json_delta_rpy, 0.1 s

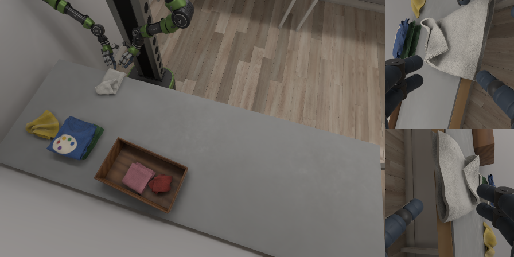R 241 -44 795, 81 53 -26, 30 0 95, 59, tips 0 -39 145, 12 38 147, -12 38 147. L 239 63 833, 85 -38 -37, -45 -15 -88, 60, tips 0 39 146, 12 -38 147, -12 -38 146. Base. Camera 894 735 1835, -33 -9 -94, -28 96 1

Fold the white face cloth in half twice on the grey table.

{"right": {"grip": 0.48}, "left": {"position": {"x": 0.4, "y": -2.6, "z": -5.2}, "rotation": {"roll": 0.4, "pitch": -1.1, "yaw": -1.4}}}
